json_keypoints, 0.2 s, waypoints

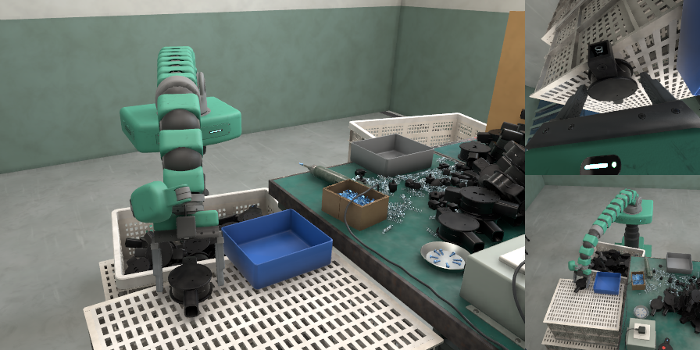R 878 -278 -12, 48 -16 -86, 31 95 0, 94. Camera 1513 -467 473, -81 43 -40, 46 89 0
{"arm": {"points": [821.2, -259.1, 91.5, 860.7, -332.0, -12.2, 896.1, -223.8, -12.3]}}

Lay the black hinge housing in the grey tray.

{"arm": {"points": [821.5, -259.7, 91.7, 867.4, -313.6, -12.0, 890.3, -243.4, -12.0]}}
